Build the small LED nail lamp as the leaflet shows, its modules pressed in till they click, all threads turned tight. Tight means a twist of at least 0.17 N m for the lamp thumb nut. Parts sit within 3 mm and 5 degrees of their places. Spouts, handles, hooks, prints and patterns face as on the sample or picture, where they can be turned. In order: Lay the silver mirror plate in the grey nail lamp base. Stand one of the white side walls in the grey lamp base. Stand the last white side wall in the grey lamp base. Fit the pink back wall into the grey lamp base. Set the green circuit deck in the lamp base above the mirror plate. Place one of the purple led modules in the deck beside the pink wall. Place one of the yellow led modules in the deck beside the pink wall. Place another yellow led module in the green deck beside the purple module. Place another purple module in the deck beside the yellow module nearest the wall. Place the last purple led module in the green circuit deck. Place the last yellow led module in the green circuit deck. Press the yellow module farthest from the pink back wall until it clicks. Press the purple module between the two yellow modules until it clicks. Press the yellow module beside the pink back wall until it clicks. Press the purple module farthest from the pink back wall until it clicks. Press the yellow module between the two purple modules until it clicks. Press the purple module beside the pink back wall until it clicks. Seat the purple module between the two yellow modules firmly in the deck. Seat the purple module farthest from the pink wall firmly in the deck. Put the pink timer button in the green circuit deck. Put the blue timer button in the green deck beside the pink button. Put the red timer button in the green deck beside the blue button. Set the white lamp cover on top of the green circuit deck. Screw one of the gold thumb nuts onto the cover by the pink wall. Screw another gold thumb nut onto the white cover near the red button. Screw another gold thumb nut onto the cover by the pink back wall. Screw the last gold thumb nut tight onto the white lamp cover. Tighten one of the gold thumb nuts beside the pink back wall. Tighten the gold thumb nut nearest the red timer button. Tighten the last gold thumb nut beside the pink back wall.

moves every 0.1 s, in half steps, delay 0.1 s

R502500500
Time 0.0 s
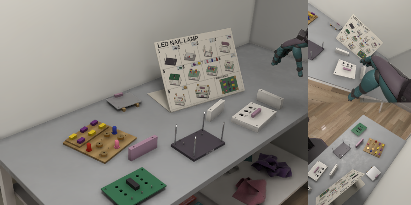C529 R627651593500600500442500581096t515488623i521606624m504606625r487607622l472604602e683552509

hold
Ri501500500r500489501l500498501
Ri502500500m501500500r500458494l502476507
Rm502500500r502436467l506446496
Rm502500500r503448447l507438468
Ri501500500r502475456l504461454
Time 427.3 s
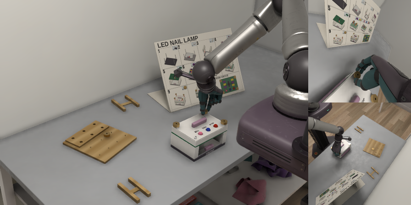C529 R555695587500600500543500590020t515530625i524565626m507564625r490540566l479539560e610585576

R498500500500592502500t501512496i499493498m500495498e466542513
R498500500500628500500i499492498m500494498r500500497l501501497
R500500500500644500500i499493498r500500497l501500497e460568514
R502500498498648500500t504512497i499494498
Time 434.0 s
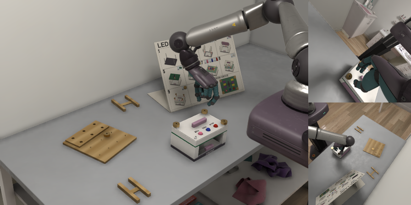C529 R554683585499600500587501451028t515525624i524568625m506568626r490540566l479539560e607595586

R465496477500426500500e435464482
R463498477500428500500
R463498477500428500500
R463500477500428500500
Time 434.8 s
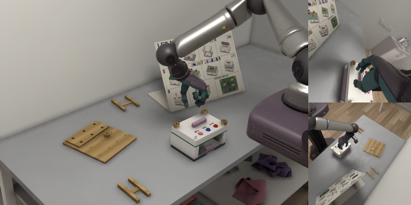C529 R541683577500600500593500536028t515525624i524568625m506568626r490540566l479539560e590587582

R458502482500426500500
R458504484500428500500
R456504484500428500500
R456506484500428500500
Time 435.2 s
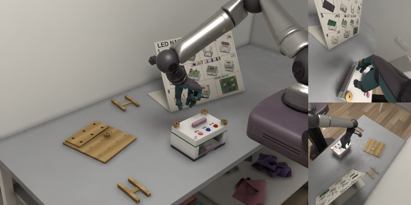C529 R535684575500600500575500567028t515525624i524568625m506568626r490540566l479539560e585585580

R454506487500426502500
R454508485500426502500e493496495
R454508487500426502500
R453508489500428500500
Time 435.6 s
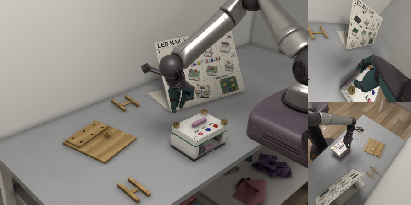C529 R528685573500600500542500591028t515525624i524568625m506568626r490540566l479539560e583583578

R453510489500428500500
R451510489500426500500
R451512489500426502500e509498502
R449512492500426502500e513502505
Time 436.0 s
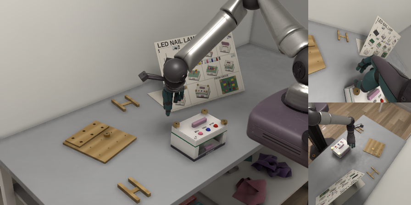C529 R520686571501600500503500600028t515525624i524568625m506568626r490540566l479539560e583582578

R450512494500428502500e516502507
R448514494500428502500e511506506
R448514494500426502500e511504506
R448516496500426502500e511504506
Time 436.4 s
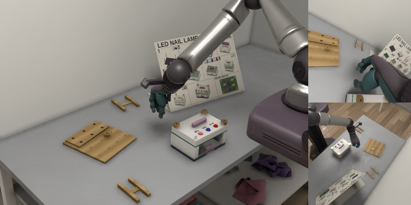C529 R510689570501600500458500591028t515525624i524568625m506568626r490540566l479539560e585582579

R446516497500426502500e507508505
R445516499500428502500e503508504
R445518499500428500500e492506500
R443518499500428500500
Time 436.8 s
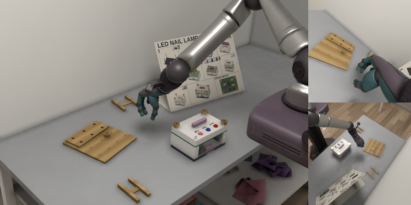C529 R501692569500600500425500566028t515525624i524568625m506568626r490540566l479539560e586583579

R443520499500426500500
R443522501500428502500
R443524501498428502500
R442522504498432502500
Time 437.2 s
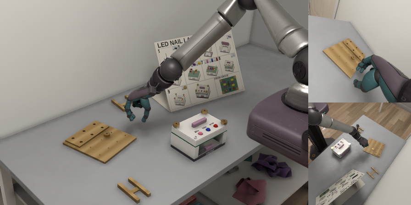C529 R492696569501600500405501531028t515525624i524568625m506568626r490540566l479539560e580581576

R440514506501436504500e359466386
R438508506501438504500e381502404
R440514508500436502500e409540435
R442524508500430500500e422572457
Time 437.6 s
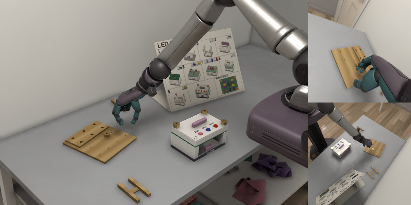C529 R482699570500600501400500495028t515525624i524568625m506568626r490540566l479539560e559576561

R438532508500428500500e433596471
R440534508500430500500
R444536507500436500500
R453532508500448500500
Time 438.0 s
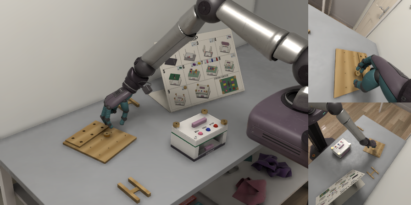C529 R473703571500600500408500462028t515525624i524568625m506568626r490540566l479539560e547589554

R465530507500460500500
R478522504500474500500
R490514502
R496504501500494500500
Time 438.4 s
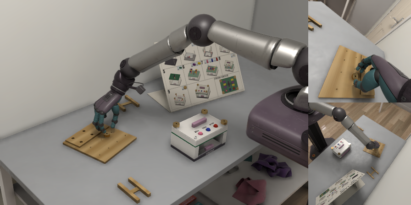C529 R464709573500600500423500436028t515525624i524568625m506568626r490540566l479539560e543606553

hold
hold
hold
R502508500
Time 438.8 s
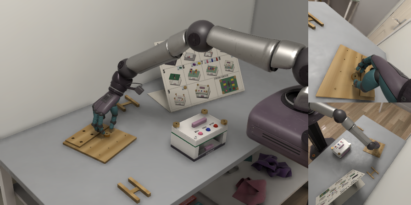C529 R464710573500600500425500434028t515525624i524568625m506568626r490540566l479539560e542609553

R502518500
R504526499
R504526499
R504520499
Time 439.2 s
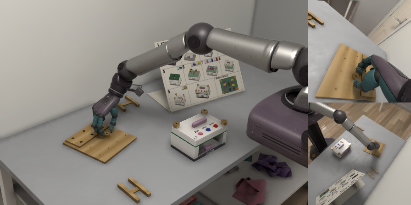C529 R463713573500600500425500434028t515525624i524568625m506568626r490540566l479539560e542612552

R502508500500500502500
hold
Rt500505500i500495500m500494500
hold
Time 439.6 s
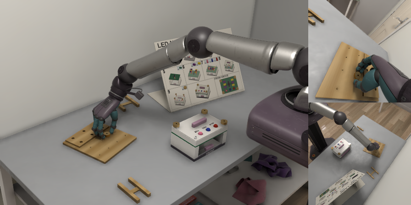C529 R463715573500600500425500434028t515525624i524568625m506568626r490540566l479539560e543614552

Ri500495500m500494500
Rt500504500i500494500m500494499
Rt500499500m500499499
Rt501502499i499499499m500498499
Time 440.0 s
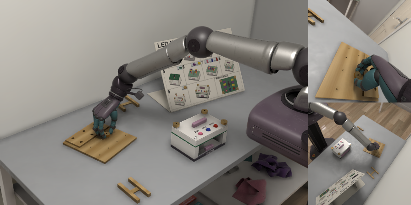C529 R463715573500600500425500434020t515528624i524564626m506563626r490540566l479539560e543614553

Rt501507498i499498499m500497499r500500499l500500499
Rt501512497i499497498m500495498r500500497l500500497
Rt501509498i499497499m500497499l501500497
Ri499496499m500496499r500500497
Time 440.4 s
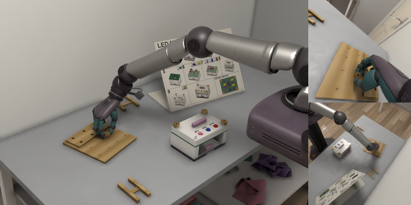C529 R463715573500600500425500434019t515528624i524562625m506562625r490540565l479539559e543614553

Rt500508498r500500497l501501497
hold
Rm500496498r500500497
Rr500501497l500500498
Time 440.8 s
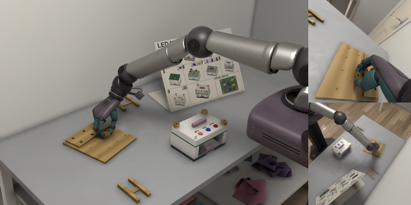C529 R463715573500600500425500434018t515529624i524563625m506562626r490540561l479540555e543614553

hold
Rr500501497l500500498
Rl500501498
R504498501t500509498r500501498
hold
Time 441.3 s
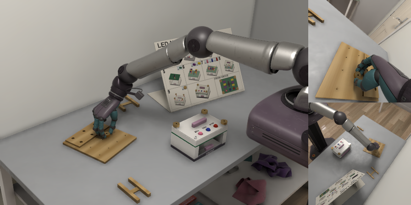C529 R463715573500600500425500434018t515529624i524563625m506562625r490541558l479540553e543614553

Ri500495499r500501499l500501499
Rr499502499
Rm500495498
Rt500510497
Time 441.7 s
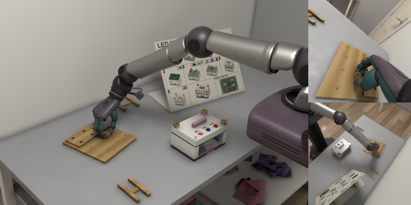C529 R464715573500600500425500434018t515529624i524562626m506562625r490543556l478542551e543614553

hold
R504488499i499495498
R504474499
R504462499
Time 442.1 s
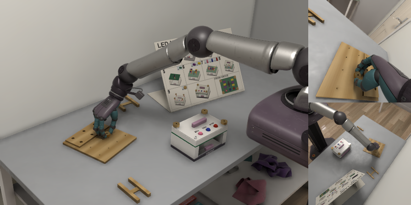C529 R464715573500600500425500434017t515529624i524562626m506562625r489543556l478542551e543614553

R504460499t501511498m499494498
R502466500
hold
hold
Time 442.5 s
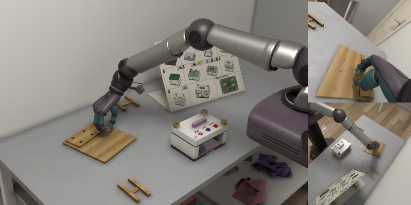C529 R464709573500600500425500434017t514529624i524562625m506561625r489543556l478542551e543608553

R504496499
hold
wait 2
B496493500
B490481500
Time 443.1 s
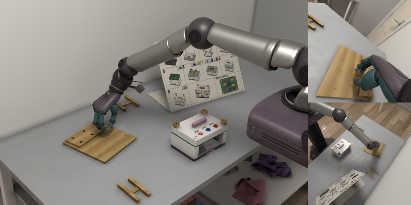C529 R464709573500600500425500434017t515529624i524562625m506562626r489543556l478542551e543607553

B483467500
B477457500
B473450500
B472448500
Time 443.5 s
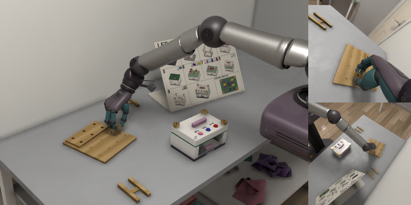C529 R474709576500600500425500434017t515529624i524562625m506562626r489543556l478542551e556606557

B474451500
B478458500
B483468500
B490481500
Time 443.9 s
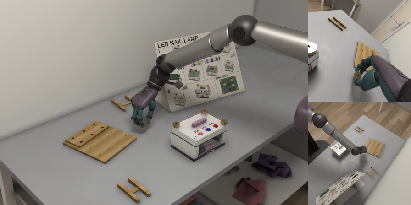C529 R501708583499600500425500434017t515529624i524562625m506562626r489543556l478542551e579607563

hold
hold
hold
hold
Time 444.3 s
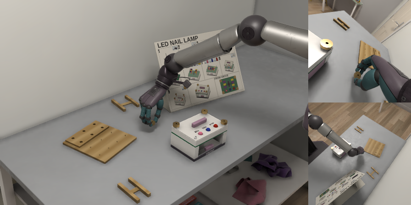C529 R505709585500600500425500434017t515529624i524562625m506562626r489543556l478542551e584608565

hold
hold
hold
R502498500
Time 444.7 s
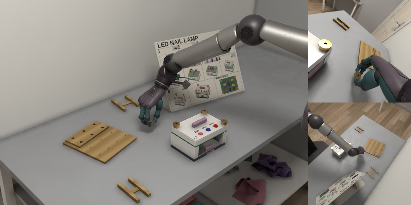C529 R505709585500600500425500434017t515529624i524562625m506562626r489543556l478542551e584607565

hold
hold
R509476494500496500500
R516452487500490500500
R531424471500478500500
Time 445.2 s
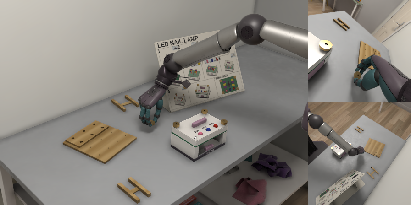C529 R506707584500600500426500433017t515529624i524562625m506562626r489543556l478542551e584607565

R546410456500468500500
R559404439500456500500
R571406428500448500500
R579418419500438500500
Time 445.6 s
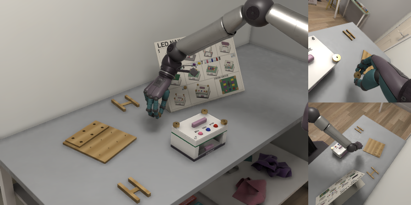C529 R512694577499600501439500421017t515529624i524562625m506562626r489543556l478542551e586591564

R587430413500434500500e516410470
R590450408500430500500
R593466406500430498500
R594490408500430498500
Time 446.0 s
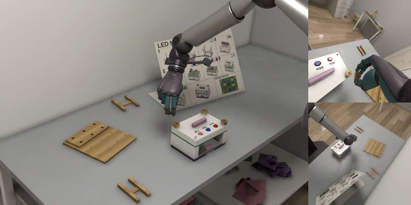C529 R525683563499600501471501404017t515529624i524562625m506561626r489543556l478542551e589575560

R590508410500432498500
R579528419500438498500
R566538432498448500500
R550542453500464500500e483512485
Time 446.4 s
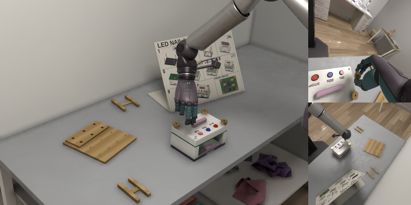C529 R539685549499600501507501400017t515529624i524562625m506561626r489543556l478542551e590569556

R532538469500478500500e482518489
R519526484500488500500t501512496m501495498
hold
hold
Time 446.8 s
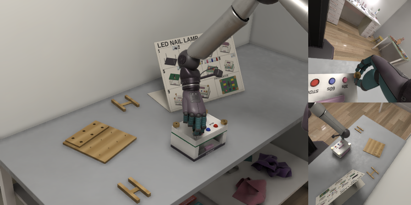C529 R543690544499600501519501402017t515530624i524562625m506562626r489543556l478542551e588570554

hold
hold
R502502500498514500500
R502506502498526502500
R502508502498530502500
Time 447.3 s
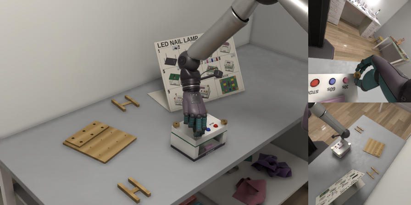C529 R544691544499600500519501402017t515530624i524562625m507562626r489543556l478542551e588571554

R502506502498524502500
R502506500498508502500
R502506500500490500500
R502506500500478500500
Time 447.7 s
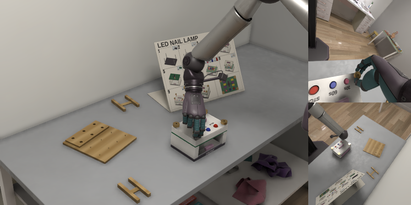C529 R544692544498600500506500400017t515530624i524562625m507562626r489543556l478542551e590570556

R502506500500472500500
R502504500500478500500
hold
Rt502511497i498494498m499494498
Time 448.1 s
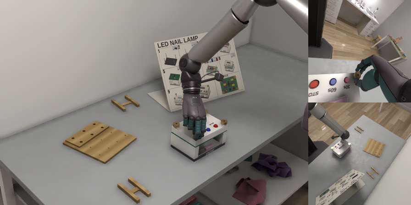C529 R544694544498600499518500402017t515530624i525562625m507562626r489543556l478542551e588573556

hold
hold
R504502499500500502500
R504504499
